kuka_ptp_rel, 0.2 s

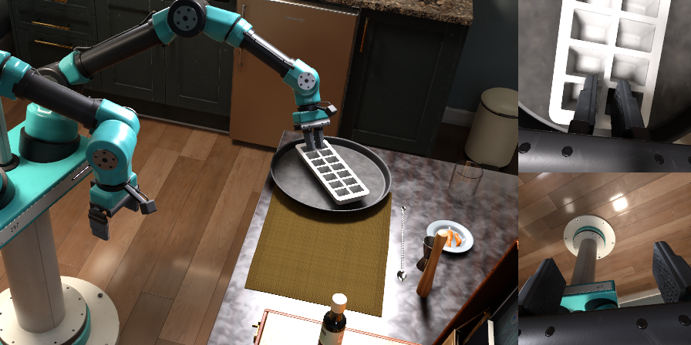R joints -11 23 94 -21 70 20, 600 -270 227, -1 0 -100, 0 -100 0, 94. L joints 15 45 65 14 45 -66, 780 437 49, 45 -37 -82, -63 -78 0, 18. Camera 1289 -1102 1230, -31 71 -63, 89 46 7

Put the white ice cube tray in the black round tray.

L: GRIP(21.3)
